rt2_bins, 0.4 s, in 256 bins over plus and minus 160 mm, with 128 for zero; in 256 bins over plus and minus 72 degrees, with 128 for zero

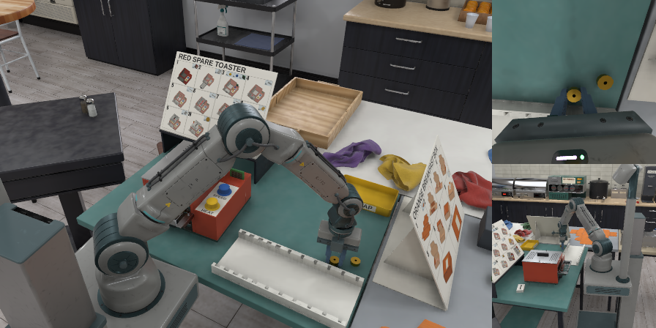R 407 -437 19, 1 0 -100, 8 -100 0, 25. Base. Camera -420 -522 913, 75 33 -58, 40 -92 0

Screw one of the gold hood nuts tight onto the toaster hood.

0 132 161 157 128 128 145 216 128 128 128
